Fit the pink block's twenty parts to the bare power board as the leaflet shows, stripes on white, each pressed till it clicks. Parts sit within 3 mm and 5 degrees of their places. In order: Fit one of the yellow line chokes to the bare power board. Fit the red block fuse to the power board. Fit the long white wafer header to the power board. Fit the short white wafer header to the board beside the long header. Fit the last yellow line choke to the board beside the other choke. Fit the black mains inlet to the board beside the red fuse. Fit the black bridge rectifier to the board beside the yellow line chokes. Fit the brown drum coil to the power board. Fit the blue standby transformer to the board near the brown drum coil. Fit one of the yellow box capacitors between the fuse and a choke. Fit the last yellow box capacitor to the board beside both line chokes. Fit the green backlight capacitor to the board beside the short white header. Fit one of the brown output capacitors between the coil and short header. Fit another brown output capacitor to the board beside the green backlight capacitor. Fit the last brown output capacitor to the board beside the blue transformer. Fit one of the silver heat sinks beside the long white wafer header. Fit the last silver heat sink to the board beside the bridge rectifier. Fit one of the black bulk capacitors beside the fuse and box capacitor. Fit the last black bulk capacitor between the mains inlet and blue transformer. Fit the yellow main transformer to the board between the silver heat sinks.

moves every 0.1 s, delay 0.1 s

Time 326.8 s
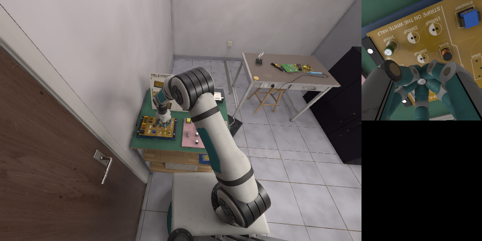C554 R473703390501600501481499598005t500490645i510497646m506509645r493509645l490497645e510567330

R502509499i463513465m478469467r522470466
hold
hold
R501499499
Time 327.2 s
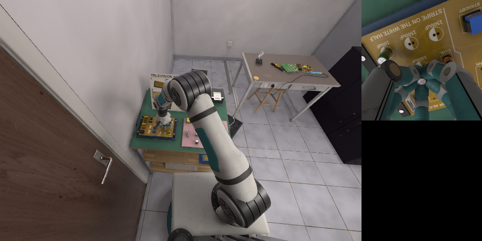C554 R473707390500600501481499598006t500490645i510497646m507509645r493509645l490497645e510568331

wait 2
R501500499
R501501499499499500500
R501502499
R501503499
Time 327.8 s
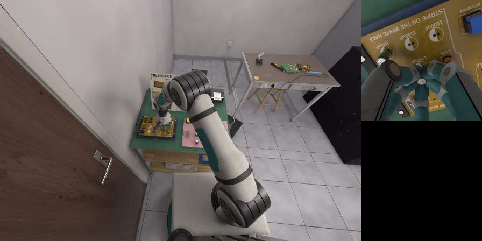C554 R473707390500600501480499598006t500490645i510497646m507509645r493509645l490497645e509569332

R501503499
R501503499
hold
hold
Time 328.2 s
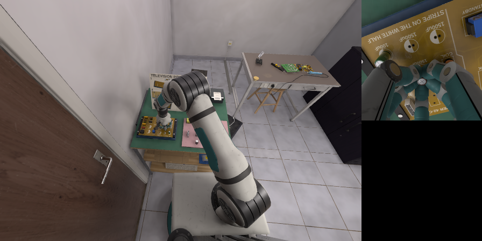C554 R473709390500600500480500598005t500490645i510497646m507509645r493509645l490497645e509570332

hold
R501502499
R501505499
R501507499
R501509499
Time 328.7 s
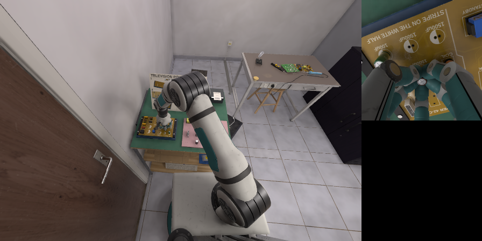C554 R473709391500600501480499598005t500490645i510497646m507509645r494509645l490497645e509570333

hold
Ri463512464m477469466
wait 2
R501504499
R501500499t500521485i470510475m482475476r518476477l529510476
R501499499t500507495i488504493m493490493r507491493l511504493
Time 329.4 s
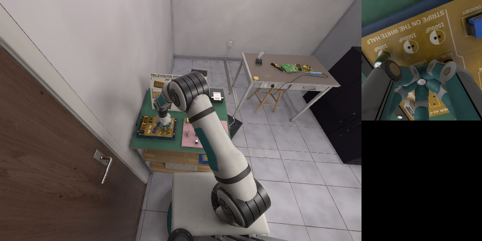C554 R473709391500600501480499598005t500490645i510497646m506509645r493509645l490497645e509570333

Rt500499500i499500500m500499500r500499500l501500500
Ri500500499m500501500r500501500l500500499
Ri500500499l500500499
Rt500500499i500500499m500500499r500500499l500500499
